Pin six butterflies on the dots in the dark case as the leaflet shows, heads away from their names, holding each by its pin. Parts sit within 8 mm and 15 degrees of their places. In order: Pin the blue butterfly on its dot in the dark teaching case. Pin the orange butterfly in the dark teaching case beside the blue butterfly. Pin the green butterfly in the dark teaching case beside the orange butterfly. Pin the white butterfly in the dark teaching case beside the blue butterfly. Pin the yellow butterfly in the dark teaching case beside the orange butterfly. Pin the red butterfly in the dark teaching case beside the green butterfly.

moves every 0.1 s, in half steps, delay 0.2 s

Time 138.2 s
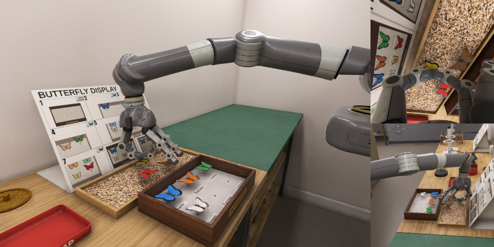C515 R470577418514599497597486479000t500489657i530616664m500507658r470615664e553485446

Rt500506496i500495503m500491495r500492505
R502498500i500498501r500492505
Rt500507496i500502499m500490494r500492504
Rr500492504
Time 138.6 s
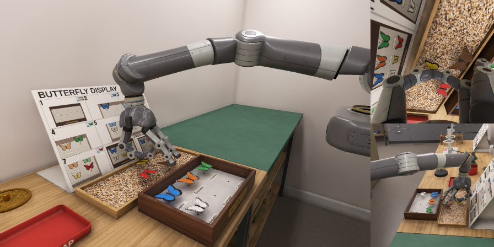C515 R470577418514599497597486479000t500489657i530606671m500507659r470606670e553485446

hold
R500498500
hold
Rr500498501
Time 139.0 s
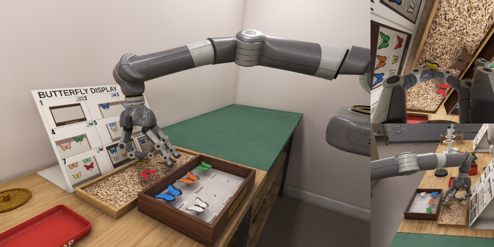C515 R470576418514599497597486479000t500490658i530607671m500507659r470597675e553485446

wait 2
R500498500
R500496500
R500490500
R500482500
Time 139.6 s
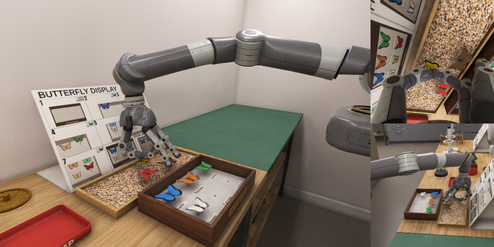C515 R470576418514599497597486479000t500490658i530608670m500507659r470595676e553485446

R500472500
R502464500500500502500
R506460498502500506500
R510458493501502512500
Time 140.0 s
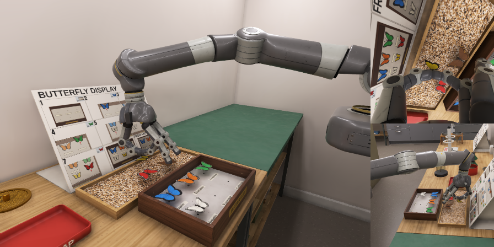C515 R470572418514599497597486479000t500490658i530608670m500507659r470595676e553483446

R519462487501504522500
R527468483502506530500
R535474480502506534500e566434551
R537480472500506536500e570438548
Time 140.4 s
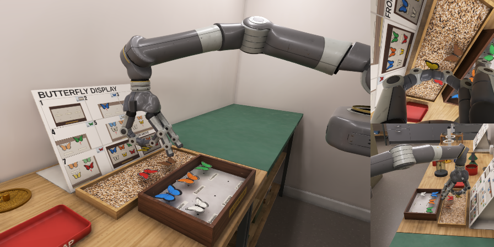C515 R472564417503600498597496478000t500490658i530608670m500507659r470595676e560472452

R542482470498508538500e568436535
R546484468496508538500
R550486464494508538500
R556488461493508530500e552438497
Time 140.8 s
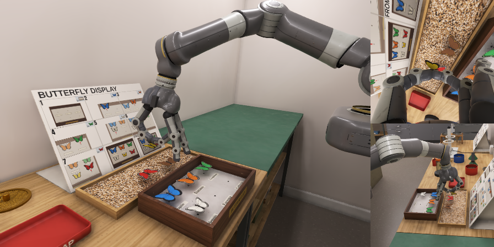C515 R479559411476597500593523472000t500490658i530608670m500507659r470595676e574457461

R560490459491508516500e538454494
R560494459490508505500e526466491
R560498457490508501500e523470489
R560500459490508501500e521474489
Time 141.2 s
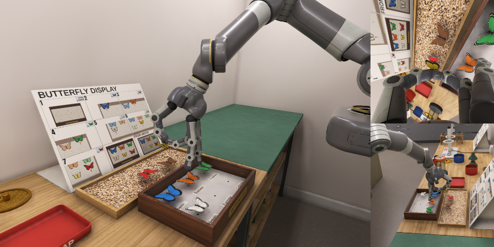C515 R491556403455589498584541465000t500490658i530608670m500507659r470595676e585444461

R560504459490508501500e515480489
R558506459490510492500e505482484
R558510457493510476500e491490480
R554512459498508462500e473512489
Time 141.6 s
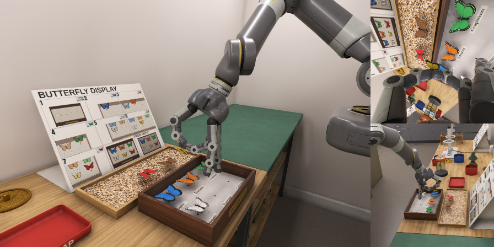C515 R504556394453588494580540456000t500490658i530608670m500507659r470595676e590438458

R550514462500508452500e456530494
R542514468500506452500e449534487
R533512474502504456500e447540487
R527510481506504464500e451538486
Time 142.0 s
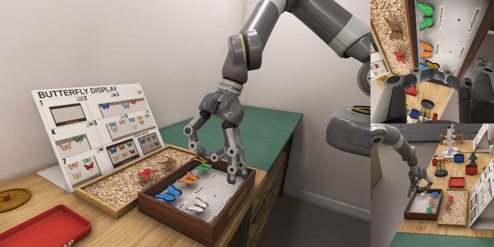C515 R517559385475597495584519449000t500490658i530608670m500507659r470595676e585439455

R517508489505502474500e465524484
R508504492503500484500
hold
hold
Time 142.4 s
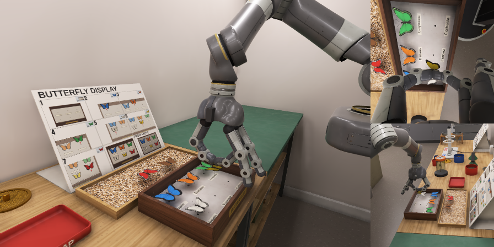C515 R523561381501600498585498447000t500490658i530608670m500507659r470595676e576446452

hold
hold
R502514504500500502500
R506528508500498504500
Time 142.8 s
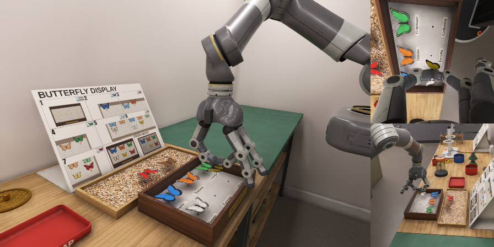C515 R524561381504600498585496447000t500490658i530608670m500507659r470595676e575446451

R507538510500498506500
R508544508
R504544506500498504500e488522509
R502538502e488524507
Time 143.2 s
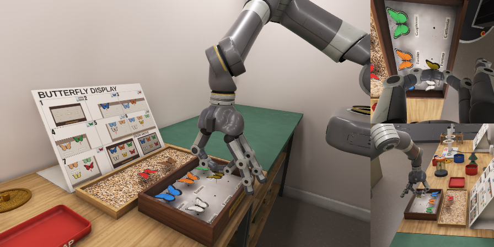C515 R525568382501600498585498448000t500490658i530608670m500507659r470595676e574448452

R502528502
R502520500
R500514500
R500510500
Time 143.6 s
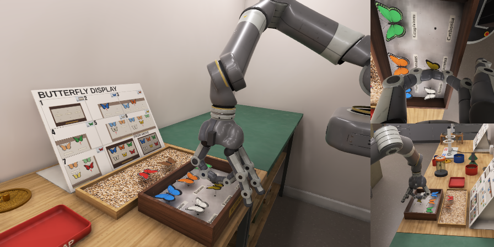C515 R525575383500600498586499448000t500490658i530608670m500507659r470595676e572452453

hold
hold
R500504502t500503498m500495498
Rt500500501m500499500
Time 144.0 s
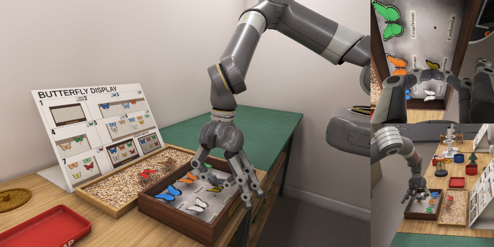C515 R525577383499600498586500448000t500490657i530608670m500507659r470595676e571453453

Rt500498500m500501500
R500502502t500497500m500503500
Rt500495500m500504500
Rt500494500i500505497m500506500r500509496
R500500500t500496500i500509494m500505501r500519490
Ri500507495r500520489
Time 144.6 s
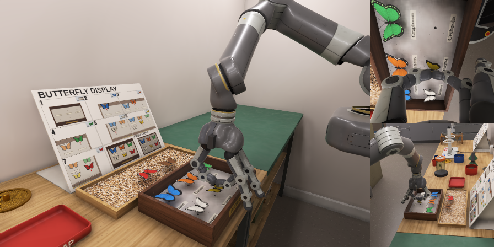C515 R525577383499600498586500448000t500487658i530608670m500509659r470595676e571453453

Ri500506495m500502501r500516490
Ri500508493r500510493
Ri500505495
Ri500510491r500505496
